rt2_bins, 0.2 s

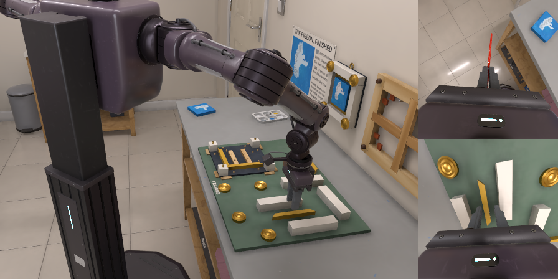R 204 -526 63, 0 0 -100, 76 66 0, 29. L 439 362 197, 41 8 -91, 18 -98 0, 3. Base. Camera -651 -784 725, 74 48 -47, 55 -84 1

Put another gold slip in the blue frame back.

0 128 127 128 128 128 128 189 128 128 128 128 128 128 255 128 128 128
